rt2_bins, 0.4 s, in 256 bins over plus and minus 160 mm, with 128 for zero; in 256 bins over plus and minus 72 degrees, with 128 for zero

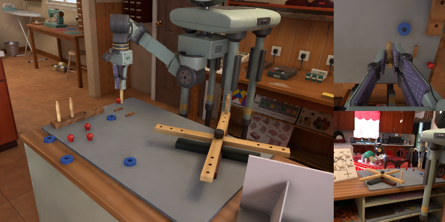R 576 -77 179, 1 -1 -100, 9 -100 1, 11. Base. Camera 1207 828 556, -64 -65 -41, -72 69 4

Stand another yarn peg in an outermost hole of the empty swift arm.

0 103 202 138 128 128 128 255 128 128 128
